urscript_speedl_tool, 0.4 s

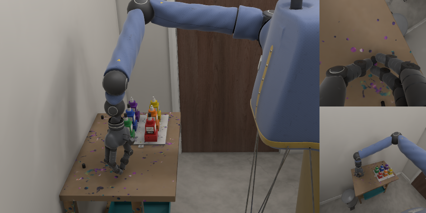R -213 888 1210, -3 100 -4, -67 -5 -74, 0, tips 0 -11 176, 15 15 179, -15 5 176. Base. Camera 946, -3 46 89, 100 6 0

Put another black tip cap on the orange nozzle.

speedl(in_tool([-0.087, -0.189, -0.096, -0.02, 0.00, 0.02]), a=5)
rq_move(255)
set_thumb([0.000, 0.000, 0.000])
set_index([0.000, 0.000, 0.000])
set_middle([0.000, 0.000, 0.000])
set_base([0.000, 0.000, 0.000])
